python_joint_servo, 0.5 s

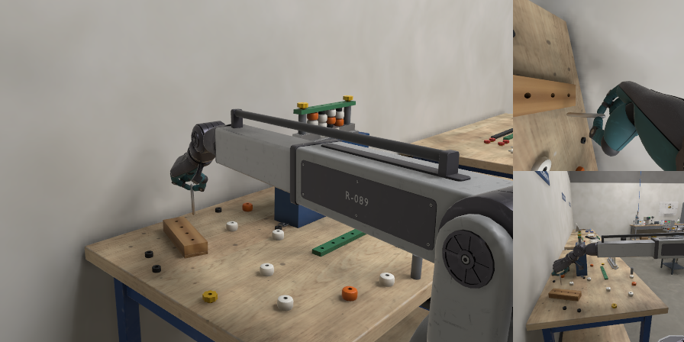R joints 28 88 270 -2 -39 -46, 837 -438 121, 8 -57 -82, 99 13 0, 0, tips 18 38 103, 20 57 103, 7 32 72, -8 29 67, -17 31 59. Torso joints 670. Base. Camera 37 550 526, 50 -82 -27, -85 -52 0
arm.servo_j([0.486, 1.535, 0.270, -0.041, -0.673, -0.807])
arm.gripper.move(0.000)
arm.move_thumb(0.018, 0.038, 0.103)
arm.move_index(0.020, 0.057, 0.103)
arm.move_middle(0.007, 0.032, 0.072)
arm.move_ring(-0.008, 0.029, 0.067)
arm.move_little(-0.017, 0.031, 0.059)
torso.move(0.670)
base.move(0.000, 0.000, 0.000)

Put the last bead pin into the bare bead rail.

arm.servo_j([0.634, 1.560, 0.201, 0.152, -0.706, -1.058])
arm.gripper.move(0.001)
arm.move_thumb(0.018, 0.041, 0.102)
arm.move_index(0.020, 0.054, 0.102)
arm.move_ring(-0.008, 0.029, 0.065)
arm.move_little(-0.016, 0.031, 0.060)
